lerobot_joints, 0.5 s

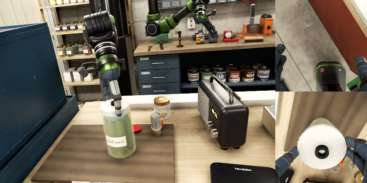R joints 45 22 88 8 -71 169, 501 -616 1086, 0 0 -100, -84 55 0, 81, tips 0 -48 145, 12 49 146, -12 50 146. L joints 7 -7 130 46 -105 89, 459 182 1132, 39 -4 -92, -9 -100 0, 126, tips 0 75 145, 12 -74 147, -12 -74 147. Torso joints 816. Base. Camera 948 -1011 1367, -61 69 -39, 77 63 -10
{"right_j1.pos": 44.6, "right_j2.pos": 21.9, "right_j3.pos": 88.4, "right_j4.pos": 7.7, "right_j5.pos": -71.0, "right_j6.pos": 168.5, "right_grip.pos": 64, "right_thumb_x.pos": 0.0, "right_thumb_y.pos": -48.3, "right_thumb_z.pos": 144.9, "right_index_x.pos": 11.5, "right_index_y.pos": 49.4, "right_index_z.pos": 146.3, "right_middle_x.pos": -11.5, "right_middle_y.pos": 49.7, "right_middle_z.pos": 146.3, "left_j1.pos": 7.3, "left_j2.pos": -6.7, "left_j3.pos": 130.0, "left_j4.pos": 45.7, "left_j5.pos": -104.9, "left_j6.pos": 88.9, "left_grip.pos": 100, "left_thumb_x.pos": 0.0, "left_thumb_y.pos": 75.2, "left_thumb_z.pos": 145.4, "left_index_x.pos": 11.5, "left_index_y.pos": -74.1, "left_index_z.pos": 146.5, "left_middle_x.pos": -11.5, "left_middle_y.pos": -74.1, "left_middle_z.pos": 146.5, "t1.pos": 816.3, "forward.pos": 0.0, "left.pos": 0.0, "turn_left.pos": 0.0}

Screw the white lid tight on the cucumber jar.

{"right_j1.pos": 44.4, "right_j2.pos": 21.7, "right_j3.pos": 89.5, "right_j4.pos": 7.3, "right_j5.pos": -71.6, "right_j6.pos": 169.4, "right_grip.pos": 61, "right_thumb_x.pos": 0.0, "right_thumb_y.pos": -49.4, "right_thumb_z.pos": 144.8, "right_index_x.pos": 11.5, "right_index_y.pos": 50.6, "right_index_z.pos": 146.3, "right_middle_x.pos": -11.5, "right_middle_y.pos": 50.9, "right_middle_z.pos": 146.3, "left_j1.pos": 7.4, "left_j2.pos": -6.6, "left_j3.pos": 130.0, "left_j4.pos": 45.8, "left_j5.pos": -105.0, "left_j6.pos": 89.0, "left_grip.pos": 100, "left_thumb_x.pos": 0.0, "left_thumb_y.pos": 75.2, "left_thumb_z.pos": 145.4, "left_index_x.pos": 11.5, "left_index_y.pos": -74.1, "left_index_z.pos": 146.5, "left_middle_x.pos": -11.5, "left_middle_y.pos": -74.1, "left_middle_z.pos": 146.5, "t1.pos": 815.8, "forward.pos": 0.0, "left.pos": 0.0, "turn_left.pos": 0.0}
